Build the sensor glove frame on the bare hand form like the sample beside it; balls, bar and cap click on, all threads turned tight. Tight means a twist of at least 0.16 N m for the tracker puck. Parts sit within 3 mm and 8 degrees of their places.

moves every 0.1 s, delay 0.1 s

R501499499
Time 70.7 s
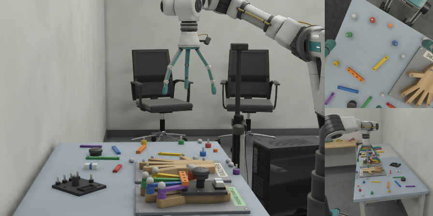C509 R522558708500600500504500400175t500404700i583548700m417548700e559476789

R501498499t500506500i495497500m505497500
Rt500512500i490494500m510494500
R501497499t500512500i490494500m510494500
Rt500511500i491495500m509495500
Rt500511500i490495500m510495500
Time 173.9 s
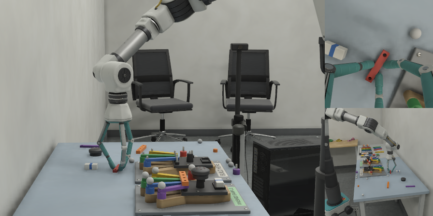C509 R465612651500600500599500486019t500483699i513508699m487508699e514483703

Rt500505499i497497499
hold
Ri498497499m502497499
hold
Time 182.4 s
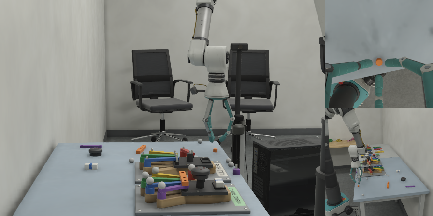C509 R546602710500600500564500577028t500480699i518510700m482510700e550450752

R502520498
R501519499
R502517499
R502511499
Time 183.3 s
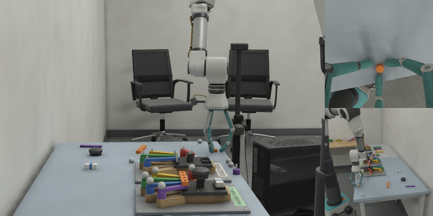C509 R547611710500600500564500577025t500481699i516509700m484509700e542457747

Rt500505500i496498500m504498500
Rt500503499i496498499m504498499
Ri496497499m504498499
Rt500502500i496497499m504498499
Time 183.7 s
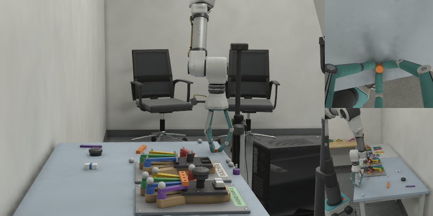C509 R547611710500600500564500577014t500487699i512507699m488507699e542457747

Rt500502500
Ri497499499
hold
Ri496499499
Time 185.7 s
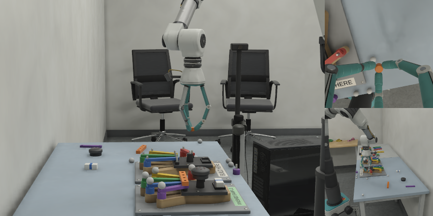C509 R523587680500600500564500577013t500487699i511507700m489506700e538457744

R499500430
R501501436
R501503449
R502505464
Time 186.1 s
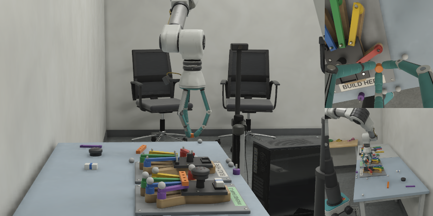C509 R523587657500600500564500577013t500487699i511507700m489506699e525468730

R502504479
R502502491500500500500
hold
hold
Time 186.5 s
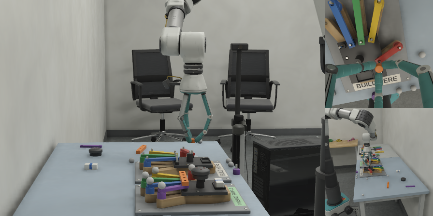C509 R523589650500600500564500577013t500487699i511507700m489506700e523470726

hold
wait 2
R502498501
hold
hold
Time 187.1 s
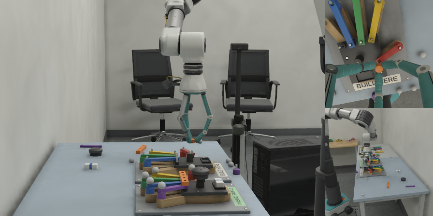C509 R523589650500600500564500577013t500487699i511507700m489506700e523470726

hold
hold
R501505500e498499497
R501511500
R501515500
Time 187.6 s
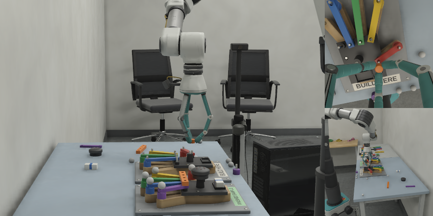C509 R523590650500600500564500577013t500487699i511507700m489506700e522470725

R502515500
R502513500
R502510499
R501506499
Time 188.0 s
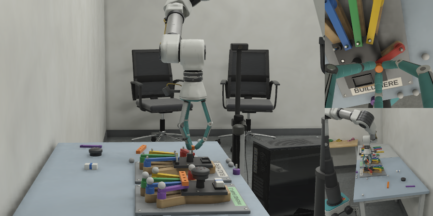C509 R523595650500600500564500577013t500487699i511507700m489506700e521472723

hold
hold
R502499500
hold
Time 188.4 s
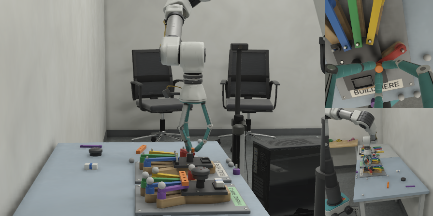C509 R523596650500600500564500577013t500487699i511507700m489506700e521473723

hold
R501500500t500503499i496498499m504498499
R501501500i497498499m503499499
Rt500501500i499499500m501500500
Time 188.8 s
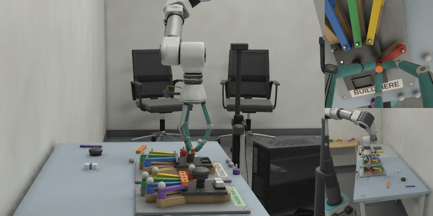C509 R523596650500600500564500577013t500487699i511507700m489506700e521473723

Rt500499500i501500500m499500500
Rt500498500i501501500m499501500
Rt500497500i502501500m498501500
Rt500497500i502502500m498501500
Rt500497500i504502500m496502500
hold
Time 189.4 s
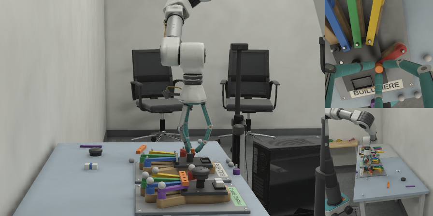C509 R523597650500600500564500577019t500484699i514508700m486508700e521473723

Rt500498501
hold
R502498500t500499500
R502492499
R502485499t500504500i497498500m503499500
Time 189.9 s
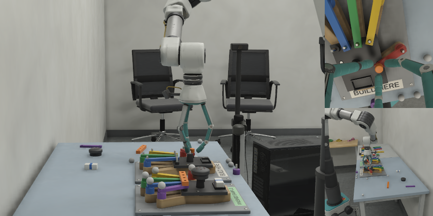C509 R523597650500600500564500577025t500481700i517509700m483509700e521473723

R501485499t500505500i495497500m505498500
Rt500505500i495497500m505498500
Rt500505500i495497500m505497500
Rt500505500i495497500m505497500
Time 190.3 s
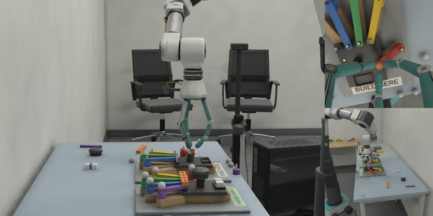C509 R523593650500600500564500577015t500486699i512507700m488507700e522471724

Rt500505500i495497500m505497500
R502499500t500505500i495497500m505497500
Rt500505500i495497500m505497500
Rt500505500m504497500
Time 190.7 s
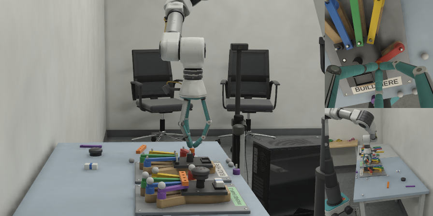C509 R523593650500600500564500577002t500492700i506503700m494504700e522471724

R502503500t500505498i493496497m506496497
R501506500t500506498i491495497m508495497
Rt500506498
Ri492496497
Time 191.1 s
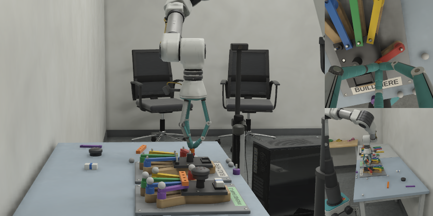C509 R523594650500600500564500577000t500494700i505503700m495503700e521472724

Rm508496497
hold
hold
R502508500
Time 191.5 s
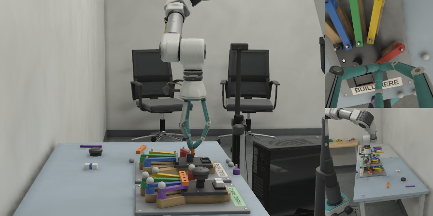C509 R523594650500600500564500577000t500495700i505503700m495503700e521472724

R502513500
R502517500
R501520501
R501521501
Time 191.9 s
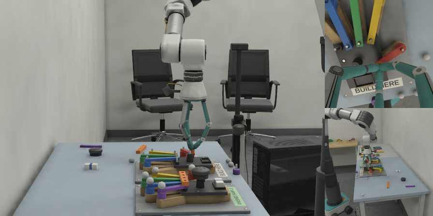C509 R523594650500600500564500577000t500495699i505504699m496504699e521472723

hold
hold
hold
hold
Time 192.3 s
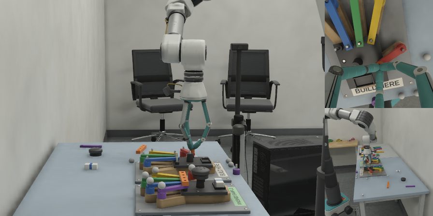C509 R523594650499600500564501577000t500495699i506504698m496504698e521472723

R501514502
R502508502
R501501501t500502500i495496500m504496500
R501494501t500497499i501500500m498500500
R499487501500499500500t500494500i505503501m494503501
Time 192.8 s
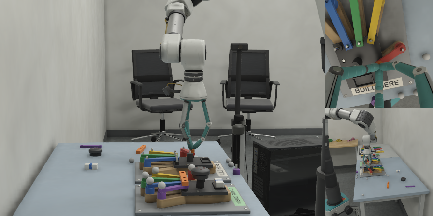C509 R523594650500600500564500577000t500494700i505503699m495503699e521472724

R494481500500498500500t500498500i502501500m498501500
R478481500500494500500t500494500i505503500m495503500
R461485501500490500500t500490500i509505500m492505500
R444491503500487500500t500485500i513508500m487508500
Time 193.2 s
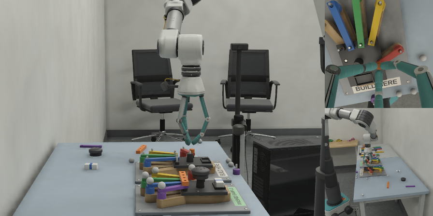C509 R519589650500600500560500580011t500488699i510505699m490506699e522470725

R435494504500485500500t500486500i513508500m487508500
R431497504500484500500t500492500i508505500
R430498503500483501500m496502500e490499486
R429498503500482501500e489502483
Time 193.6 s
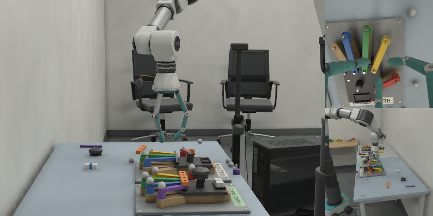C509 R500588651501600500548499588042t500472699i524514699m476514699e521469724

R429498503500482501500e488505480
R429498504500483501500e487509476
R430499504500483501500
R431503503499483501500
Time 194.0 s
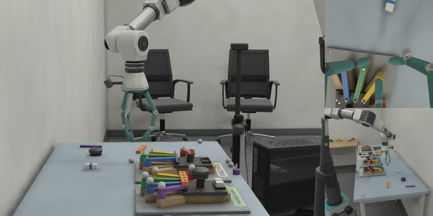C509 R475588652501600500529499596044t500472699i524514699m475514699e517471717

R433508503500483501500
R440518503500485501500
R450525503500487501500
R468529503500491501500
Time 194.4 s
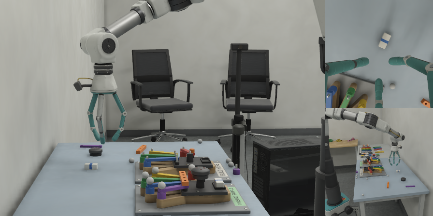C509 R450592653501600500509500600044t500472699i524514699m475514699e511478701

R484527502
R495517501
R500508500
hold
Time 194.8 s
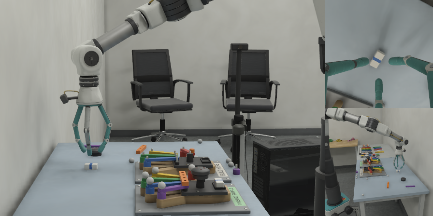C509 R443600654501600500503500600044t500472699i524514699m475514699e511484695

hold
R502498500500500501500
hold
hold
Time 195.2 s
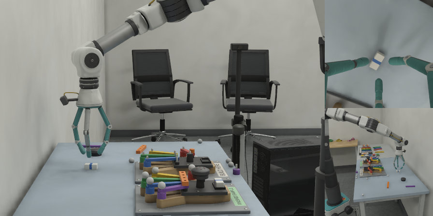C509 R443601653500600500503500600044t500472699i524514699m475514699e511484694

R502498500
R503502500
R503508500
R503515499
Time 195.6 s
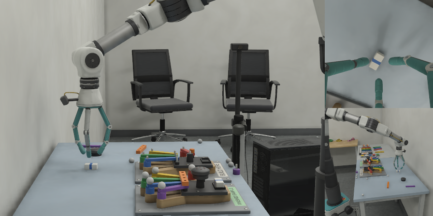C509 R443602654500600500503500600044t500472699i524514699m475514699e511484695

R502518499
R502518499
R503517500
R503513501
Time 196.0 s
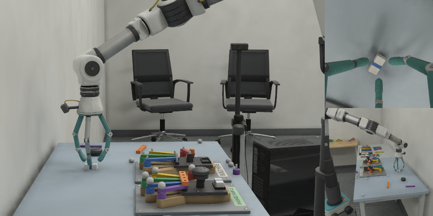C509 R443608654500600500503500600044t500472699i524514699m475514699e512489691

R502507500
R502502500
hold
Rt500505500i496498500m504498500
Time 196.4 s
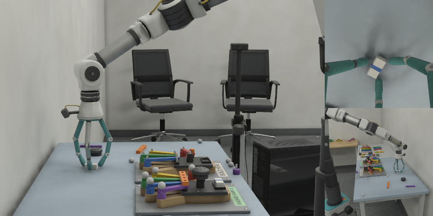C509 R443611654500600500503500600044t500472699i524514699m475514699e512490690

hold
Rt500505500i496498500m504498500
Rt500505500i496497500m504498500
Rt500501500i499499500m501499500
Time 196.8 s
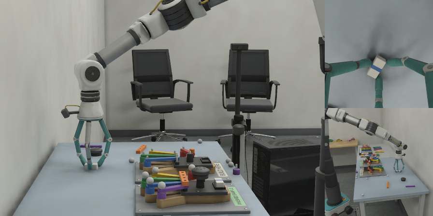C509 R444611654500600500503500600033t500478699i520512699m480512699e512490690

Rt500504499i495497499m506497499
Rt500504499i495497499
Rm505497499
Rt500505499i497497499m503497499
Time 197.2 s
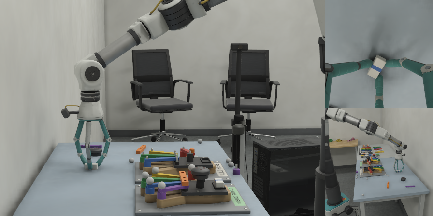C509 R443611654500600500503500600026t500480699i516510699m484510699e512490690

hold
Rm502497499
Rm502496499
hold
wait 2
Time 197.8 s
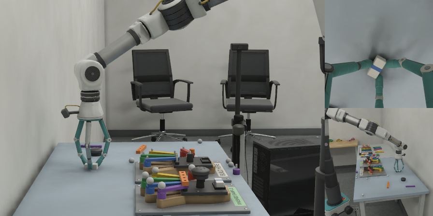C509 R443610654500600500503500600025t500480699i516510699m484510699e512490690

hold
R502497499
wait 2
R502489500i499496499m501496499
R503479500
R503463500
R506452499500498500500
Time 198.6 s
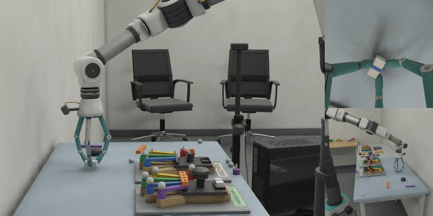C509 R444605654500600500503500600025t500480699i516509699m484509699e511487693

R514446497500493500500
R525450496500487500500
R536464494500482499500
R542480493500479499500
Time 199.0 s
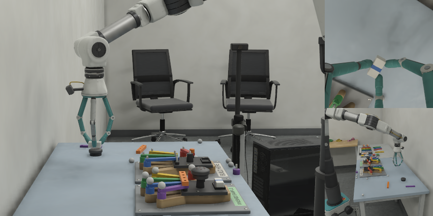C509 R450589652499600500491500600025t500480699i516509699m484509699e512476705

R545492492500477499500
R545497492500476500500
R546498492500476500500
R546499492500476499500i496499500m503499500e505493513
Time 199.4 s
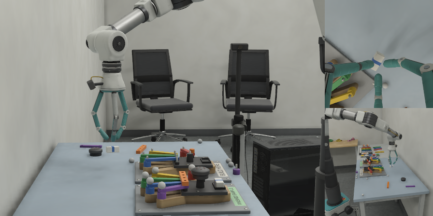C509 R464588650499600500464500593019t500484698i515506698m485506698e515473712

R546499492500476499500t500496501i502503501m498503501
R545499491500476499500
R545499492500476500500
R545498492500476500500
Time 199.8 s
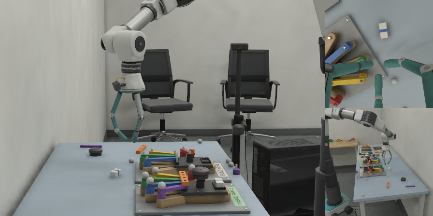C509 R479588647499600500440500580025t500481699i517509699m484509699e516471716

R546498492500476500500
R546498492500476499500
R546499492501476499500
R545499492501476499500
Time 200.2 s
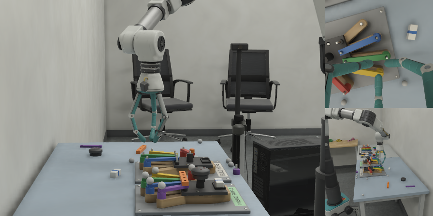C509 R494588645500600500420500560025t500481699i517509699m483509699e518470719

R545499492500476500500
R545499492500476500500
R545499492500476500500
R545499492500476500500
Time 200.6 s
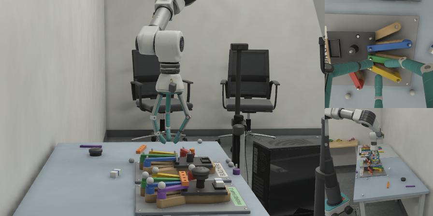C509 R509588643499600500407499535025t500481699i517509699m483509699e518471719

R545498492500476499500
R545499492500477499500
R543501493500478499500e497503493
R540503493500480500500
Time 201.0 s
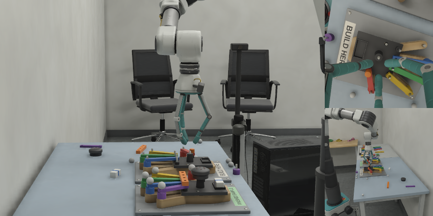C509 R521588640500600500401500512025t500481699i517509699m483509699e518472718

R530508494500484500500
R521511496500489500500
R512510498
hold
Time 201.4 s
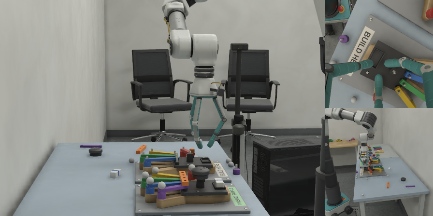C509 R531591639500600500400500494025t500481699i517509699m483509699e516474714

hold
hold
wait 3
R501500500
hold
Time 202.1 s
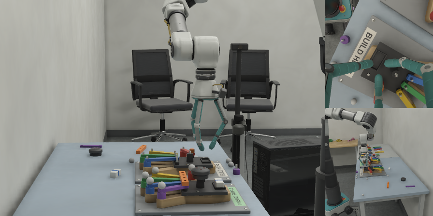C509 R532592639500600500400500493025t500481699i517509699m483509699e516474714

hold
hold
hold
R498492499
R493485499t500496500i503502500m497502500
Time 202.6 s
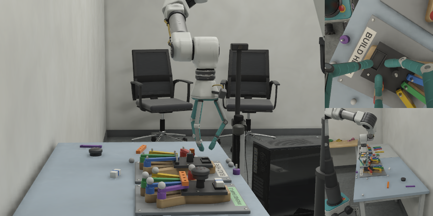C509 R531592639500600500400500493025t500481699i517509699m483509699e516475714

R476483498500503500500t500491500i508505500m492505500
R459486498500505500500
R442491497500507500500
R433494497500507500500
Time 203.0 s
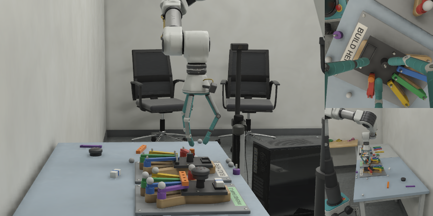C509 R522587638500600500400500497043t500472699i524514699m476513699e516472715

R430497497500508500500
R429497496500508501500
R429498496500508501500e492500485
R429500496500508501500
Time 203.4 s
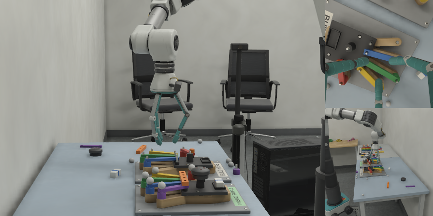C509 R499587637501600500400501506044t500472699i525514699m475514699e515471714

R429504496500508501500
R431510497500508501500
R439519497500507501500
R450528498500506501500
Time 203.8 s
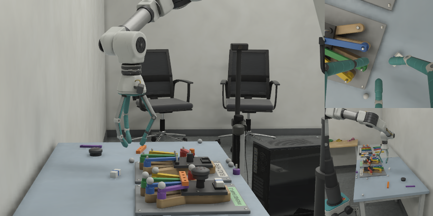C509 R472590635501600500401501516044t500472699i525514699m475514699e511474703

R469531499500504501500
R484528499
R496517500
R500508500
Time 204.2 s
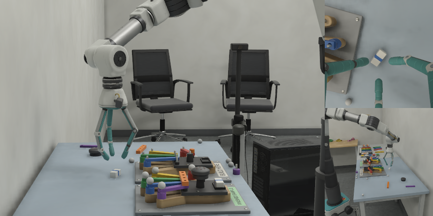C509 R463599635501600500402501519044t500472699i525514699m475514699e510480696

hold
hold
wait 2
R501501499500502500500
R501504499500504500500
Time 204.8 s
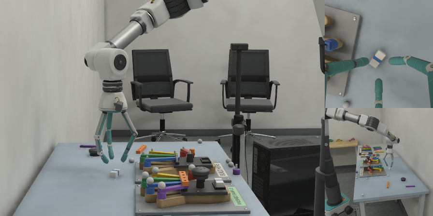C509 R463601635500600500402500519044t500472699i525514699m475514699e510481696

R502508498500507500500
R502512497500508501500
R502515497500507501500
R502516498
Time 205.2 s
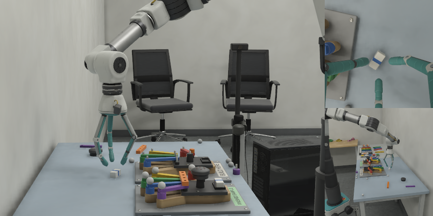C509 R463603634500600500403500526044t500472699i525514699m475514699e510483694

R502516500500502500500
R502514500500501500500
R502509500
hold
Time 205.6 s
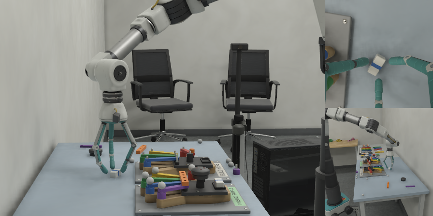C509 R463610634500600500404500529044t500472699i525514699m475514699e511487691

R501500500
Rt500502500i498499500m502499500
Rt500508500i493497500m507497500
Rt500501500i499499500m501499500
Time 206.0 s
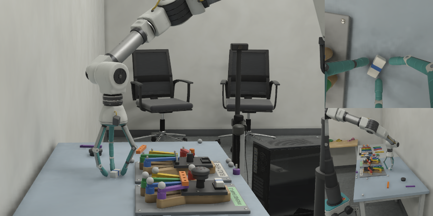C509 R463611634500600500404500530041t500473699i524514699m476513699e511487691

Rt500505499i493496499m507496499
Rt500503500i498499500m502499500
Ri497498501m503498501
Rt500499501i501501501m499501501
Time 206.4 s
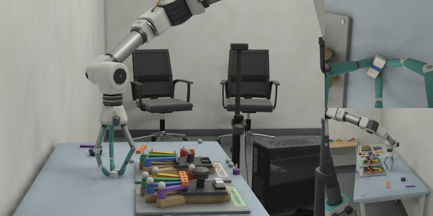C509 R463611634500600500404500530029t500479699i518511699m482511699e511487691

Rt500502499i496497499m504497499
Rt500506499i492495498m508495498
hold
Rt500506499i495497499m505497499
